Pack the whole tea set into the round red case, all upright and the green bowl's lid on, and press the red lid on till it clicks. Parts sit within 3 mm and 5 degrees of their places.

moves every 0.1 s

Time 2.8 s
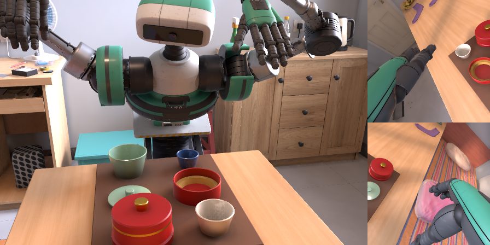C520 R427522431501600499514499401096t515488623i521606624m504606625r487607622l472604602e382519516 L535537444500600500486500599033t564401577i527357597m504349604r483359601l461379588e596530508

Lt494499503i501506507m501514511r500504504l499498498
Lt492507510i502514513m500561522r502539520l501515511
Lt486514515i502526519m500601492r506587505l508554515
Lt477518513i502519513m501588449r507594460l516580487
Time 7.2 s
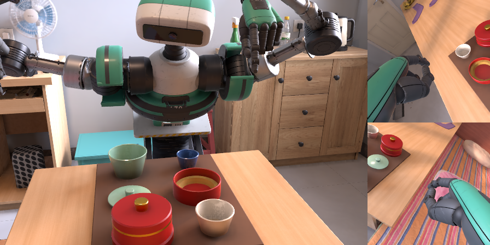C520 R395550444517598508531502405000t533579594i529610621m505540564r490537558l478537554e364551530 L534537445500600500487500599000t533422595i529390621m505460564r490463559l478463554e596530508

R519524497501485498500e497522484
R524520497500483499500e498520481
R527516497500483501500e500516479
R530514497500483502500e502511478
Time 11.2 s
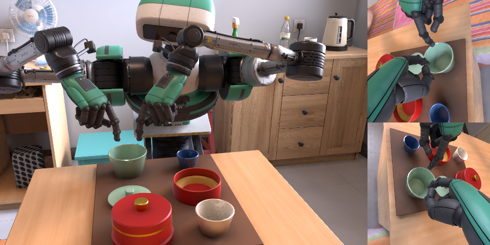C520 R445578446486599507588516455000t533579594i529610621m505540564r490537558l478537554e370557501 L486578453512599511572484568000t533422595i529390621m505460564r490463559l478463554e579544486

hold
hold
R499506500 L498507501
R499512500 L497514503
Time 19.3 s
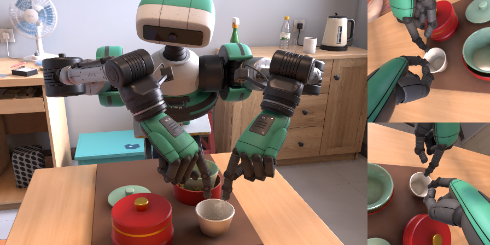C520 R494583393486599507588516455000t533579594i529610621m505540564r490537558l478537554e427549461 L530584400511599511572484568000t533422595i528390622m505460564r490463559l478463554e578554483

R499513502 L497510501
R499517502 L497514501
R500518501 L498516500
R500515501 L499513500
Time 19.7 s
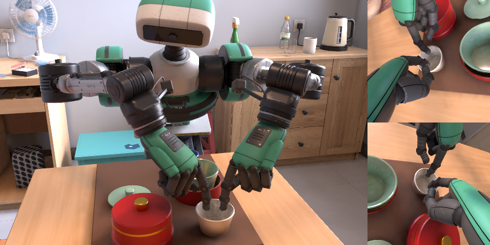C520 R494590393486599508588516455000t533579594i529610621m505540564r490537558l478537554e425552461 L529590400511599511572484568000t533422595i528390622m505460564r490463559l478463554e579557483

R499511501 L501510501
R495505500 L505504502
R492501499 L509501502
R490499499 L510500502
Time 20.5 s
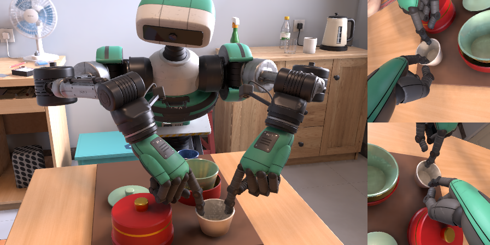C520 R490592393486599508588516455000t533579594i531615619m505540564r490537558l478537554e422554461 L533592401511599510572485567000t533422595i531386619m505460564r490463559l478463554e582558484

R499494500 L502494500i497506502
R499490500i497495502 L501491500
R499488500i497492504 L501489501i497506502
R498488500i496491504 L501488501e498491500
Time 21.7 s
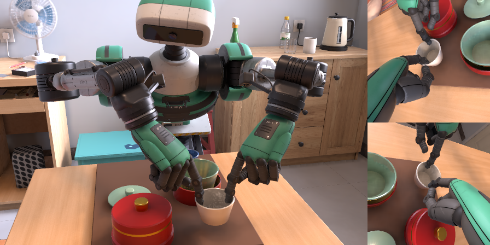C520 R490586393486599507588515456000t533579594i529612621m505540564r490537558l478537554e423551461 L532586401511599510573485567000t533422595i530386620m505460564r490463559l478463554e580555484

Ri497490503 Li495513505
hold
Ri496489504
R497496499i496488504 L503496500i496511503
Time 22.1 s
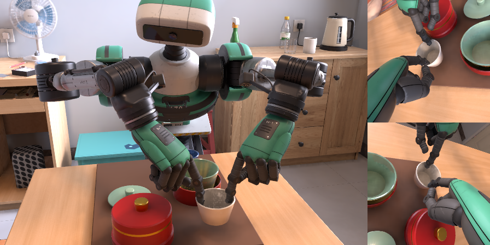C520 R491586393486599507588515456000t533579594i530612621m505540564r490537558l478537554e423551461 L532586401511599510573485567000t533422595i529388621m505460564r490463559l478463554e580555484

R497490499i495488504 L503491500
R497482500 L503483501i496512503
R498476501i495487504e504487503 L502477501i495514504
R496474507e498485504 L501474508
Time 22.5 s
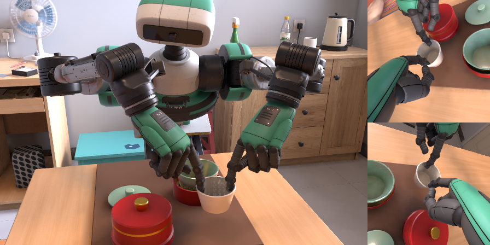C520 R491578393487599507588515456000t533579594i529611621m505540564r490537558l478537554e425548462 L532578401511599510573485567000t533422595i529390621m505460564r490463559l478463554e578552484

R493474518i495486504 L498475519
R491480530 L496481530
R489490539 L494490539e527496518
R488497541 L493497542
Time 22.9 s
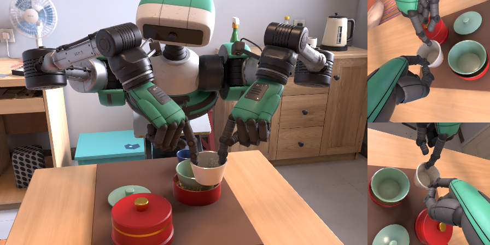C520 R488572407487599507589515456000t533579594i529610621m505540564r490537558l478537554e415545465 L529572414511599510573485567000t533422595i529390621m505460564r490463559l478463554e585550488

R488499540 L493499541i496513503
R489501536 L495501536
R491503530e477498512 L497503530i496512503
R493505521e483498510 L498505522i496512503
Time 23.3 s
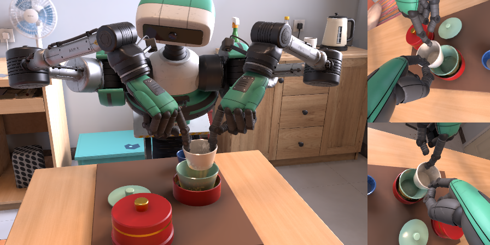C520 R485573421487599507589515456000t533579594i529610621m505540564r490537558l478537554e403545470 L526573428511599510573485567000t533422595i529391621m505460564r490463559l478463554e594551495

R494507513e489501506 L500507514i496513504
R495507507e493504503 L501507507
L502504503i496512504
hold
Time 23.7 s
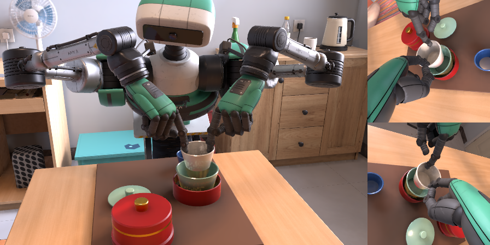C520 R484575424487599507589515456000t533579594i529610621m505540564r490537558l478537554e400546471 L525575431511599510573485567000t533422595i529391622m505460564r490463559l478463554e596552496

hold
Li496512503
hold
R498503498 L503504499
R498508497 L502509498
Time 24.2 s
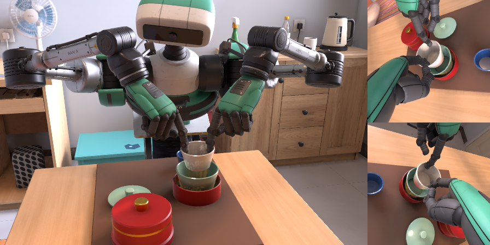C520 R484575424487599507589515456000t533579594i529610621m505540564r490537558l478537554e400546471 L525575431511599510573485567000t533422595i529391621m505460564r490463559l478463554e596552496

R498513497 L502515498
R498517498i496487503 L502519499i496511503e504505503
R498520499 L502520500e504505503
R498519500 L502520500e504505503
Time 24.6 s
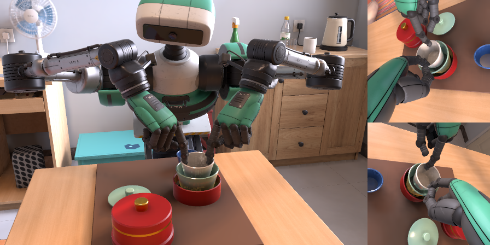C520 R485582423487599507589515456000t533579594i528608622m505540564r490537558l478537554e399549471 L525583430511599510573485567000t533422595i529391622m505460564r490463559l478463554e597554497

R498517500 L502518500i496510503e503508501
R499514499 L502514500e503505502
R498509499i497491503 L502509500
R498505500 L502505500
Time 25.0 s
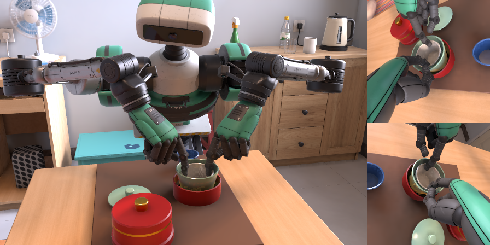C520 R485588423487599508588515456000t533579594i528607622m505540564r490537558l478537554e398551471 L525589430511599511573485567000t533422595i528391622m505460564r490463559l478463554e598556497

R498503500 L502504501i497509503
R498502499i497491503 L502503500
R499501499i497492502
R501500500 L499501499
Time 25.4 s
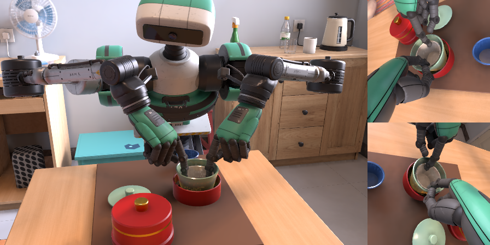C520 R485589423487599508588515456000t533579594i528608622m505540564r490537558l478537554e398552471 L525590430511599510573485567000t533422595i528391622m505460564r490463559l478463554e598557497

R504500500i497493502 L496500499i497508502
R506500500i498495502 L494500499i498507502
R506500501i499496501 L495500499
Ri500497501 Li500504501
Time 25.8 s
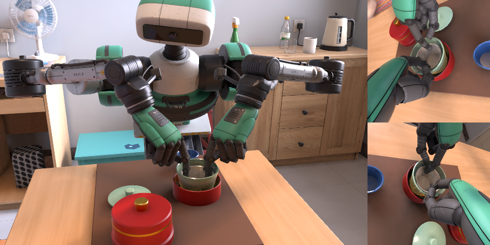C520 R487589423486599508588516455000t533579594i526602624m505540564r490537558l478537554e400551470 L523590430511599511572484567000t533422595i526398624m505460564r490463559l478463554e596557496

Ri501503499
Ri502507498 Li501501500
Ri502507497 Li501499500
R500499500i502505498 Li502492498
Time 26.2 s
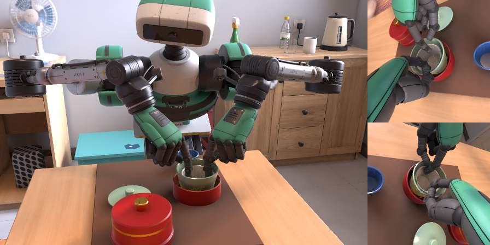C520 R487590423486599508588516455000t533579594i528608622m505540564r490537558l478537554e400551470 L522590430512599511572484568000t533422595i527399624m505460564r490463559l478463554e596557496

R500494500 L500495501i502491497
R500487500 L499487501
R500479505 L498479505
R499474512 L497473511
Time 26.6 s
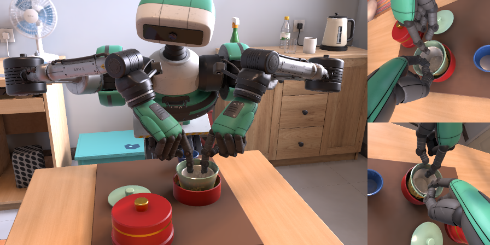C520 R487585423486599508588516455000t533579594i529610621m505540564r490537558l478537554e400550470 L522585430512599511572484567000t533422595i529390621m505460564r490463559l478463554e596555495

R497478525e490489509 L496478524
R495490538e483492513 L494489538e512493514
R494498546 L492497546
R494499548 L491498547
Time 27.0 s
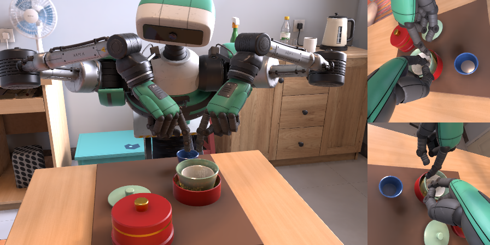C520 R485579438487599507588515455000t533579594i529610621m505540564r490537558l478537554e394547475 L520580444512599510572484568000t533422595i529390621m505460564r490463559l478463554e600552500

R495502543 L492502543
R496506536 L493506536
R498510525 L495509525
R499512513e495501504 L497512513
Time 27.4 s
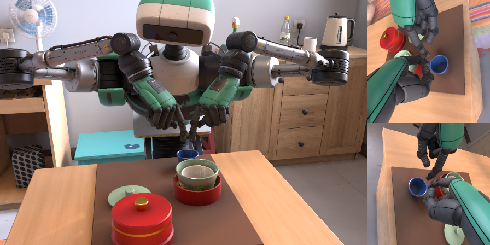C520 R484581453487599507588515455000t533579594i529610621m505540564r490537558l478537554e388548479 L517582460512599510572484568000t533422595i529390621m505460564r490463559l478463554e604553505

R500510505 L499510505e504501504
R500504501500500500500
R500500501
hold
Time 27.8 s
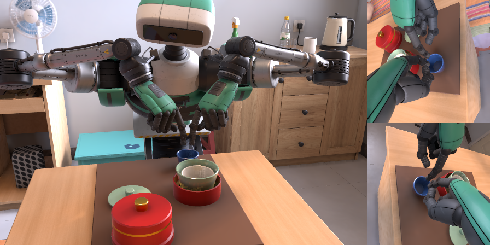C520 R484584455486599507588515455000t533579594i529610621m505540564r490537558l478537554e388548480 L517584461512599511572484568000t533422595i529390621m505460564r490463559l478463554e604553506

hold
R500504500 L500504500
R501510500 L500510501
R501515500 L501514502
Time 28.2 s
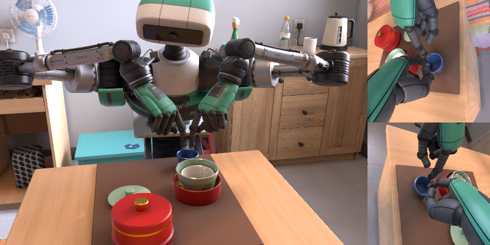C520 R484585455487599507588515455000t533579594i529610621m505540564r490537558l478537554e387549479 L517586461512599511572484568000t533422595i529390621m505460564r490463559l478463554e605554506

R500518501 L501516501
R500517501 L500515501
R500512500 L500512501
R498507500 L502507501
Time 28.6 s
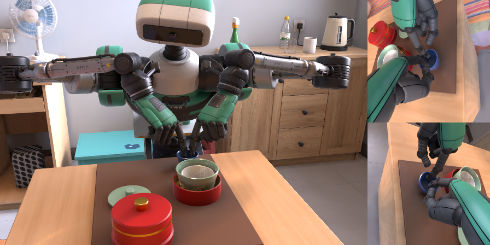C520 R484593455486599507588516455000t533579594i529610621m505540564r490537558l478537554e387552479 L517593461512599511572484568000t533422595i529390621m505460564r490463559l478463554e606557507

R496502500 L505503501
R493500500 L507500501
R492499500 L508499501
R494500500 L505499501
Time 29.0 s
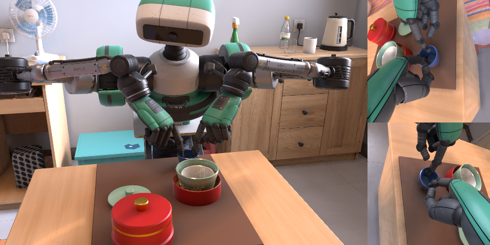C520 R482593455487599507588515456000t533579594i530612620m505540564r490537558l478537554e385553481 L519593462512599511572484568000t533422595i530388620m505460564r490463559l478463554e607558509

R497499499i498497501 L503499501
R499498499 L502498501i498504502
R499496500 L501496500
R499493500i497495502 L501493500i497506502
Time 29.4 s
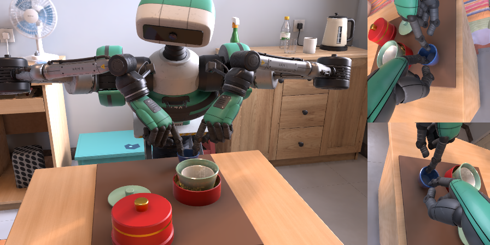C520 R481593454487599507588515456000t533579594i530614619m505540564r490537558l478537554e384553481 L520593462512599511572484567000t533422595i531385619m505460564r490463559l478463554e607558509

R499490500 L501489500i497507503
R499488500i497494503e502491501 L501488500i497507503
R499488500e501493501 L501488500i497507503
R499491500i496492503e502495500 L501491500i496509504
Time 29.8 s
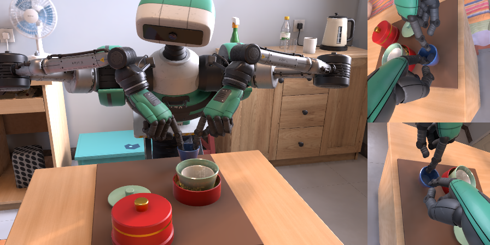C520 R481588454487599507588515456000t533579594i530614620m505540564r490537558l478537554e385551482 L520588462512599511572484567000t533422595i530386620m505460564r490463559l478463554e607556509

Ri496491504e500500500 Li496510504
Ri496490504 L501499500
Ri496489504 Li496511503
Ri496490504
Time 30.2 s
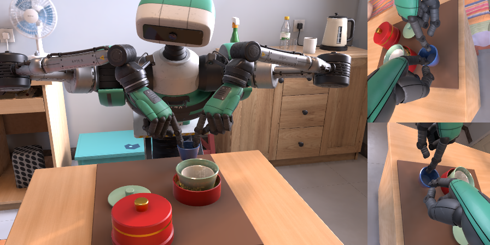C520 R481587454487599507589515456000t533579594i530614620m505540564r490537558l478537554e385551481 L520587462512599511572484567000t533422595i529387620m505460564r490463559l478463554e607556509

Ri496490504
Ri496489504 Li496511504
Ri496489504
R498497499 L502497501i496512504
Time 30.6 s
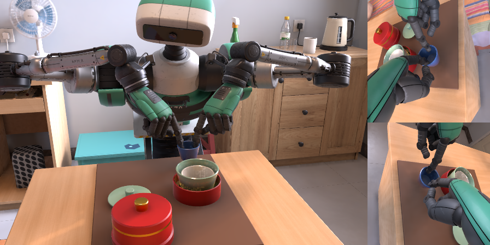C520 R481587455487599507589515456000t533579594i530613620m505540564r490537558l478537554e385551481 L520587462511599511572484567000t533422595i529388620m505460564r490463559l478463554e607556509

R499492499i495488504 L501492501
R499485499 L501485500500499500500i496513504
R499478499i495487504 L501478499i496513504e496489498
R500475494i495487504 L502475494i496513504e495489496
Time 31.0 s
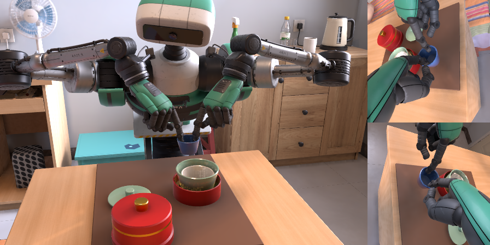C520 R482582454487599507589515456000t533579594i529612621m505540564r490537558l478537554e386549481 L519582462511599511572485567000t533422595i529389621m505460564r490463559l478463554e606553508

R501475482i495487503 L504475482i496513504e492489492
R503480470i495486503e515491490 L505481471
R504490461e515494489 L507490462i496513504
R504496458 L508497458
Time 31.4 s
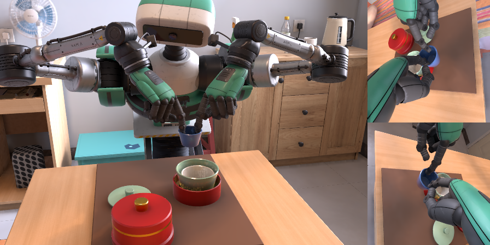C520 R483574446487599507589515456000t533579594i529609621m505540564r490537558l478537554e392545477 L520574453511599511573485567000t533422595i529389621m505460564r490463559l478463554e602550503

R503499459i495487503 L508500459
R503500462 L507501462
R502502468 L506503469
R501504475 L506505476
